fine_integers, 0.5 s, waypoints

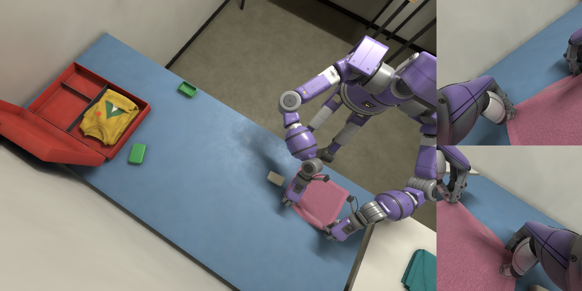R 622 -72 817, 1 9 -100, 100 5 1, 32, tips 15 22 125, 21 66 126, 4 72 125, -13 65 121. L 660 121 838, 5 -9 -99, -98 16 -7, 0, tips 12 -40 124, 21 -44 123, 2 -53 126, -13 -47 121. Base. Camera 961 -368 1899, -31 -12 -94, -56 83 8
62212,-7227,81704,-21262,-22316,-1138,3209,1489,2177,12455,2120,6581,12586,440,7189,12471,-1255,6511,12144,65991,12111,83833,20171,-23846,1572,0,1246,-4009,12380,2097,-4402,12339,235,-5321,12592,-1286,-4728,12144,0,0,0

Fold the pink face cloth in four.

61554,-7266,81239,-21242,-22259,-1065,1347,1511,3080,12427,2125,5297,12525,401,6325,12510,-1257,5582,12157,66028,12111,83811,20246,-23933,1640,30,1866,-7016,10892,1839,-2924,11523,472,-4228,12038,-1285,-4720,12143,-3,3,-1
